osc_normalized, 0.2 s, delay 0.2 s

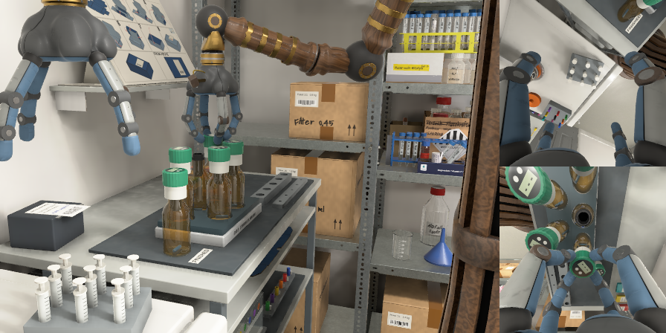R 592 -82 214, 0 0 -100, 82 -58 0, 44, tips 0 -32 178, 32 -1 178, 1 32 178, -32 0 178. L 476 452 291, 0 0 -100, -1 -100 0, 195, tips 0 110 179, 110 0 179, 0 -110 179, -110 0 179. Base. Camera -71 910 398, 48 -85 -22, -87 -49 1

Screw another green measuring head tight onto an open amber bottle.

[0.006, -0.002, 0.013, -0.008, -0.003, -0.422, 0.49, 0.000, -0.017, 0.002, 0.014, -0.003, 0.001, 0.001, 0.016, -0.001, -0.016, 0.002, 0.002, 0.000, 0.000, 0.000, 0.000, 0.000, 0.000, -1.00, 0.000, 0.000, 0.000, 0.000, 0.000, 0.000, 0.000, 0.000, 0.000, 0.000, 0.000, 0.000, 0.000, 0.000, 0.000]
